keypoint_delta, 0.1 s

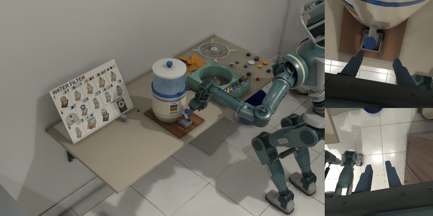R 959 1372 2378, 0 100 0, 61 0 79, 29. L 176 1473 1715, -21 95 21, 72 0 69, 66. Base. Camera 2297, 0 64 76, 100 0 0

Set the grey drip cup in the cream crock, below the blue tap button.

R500500500 L524476536510504490508504492 B500500500
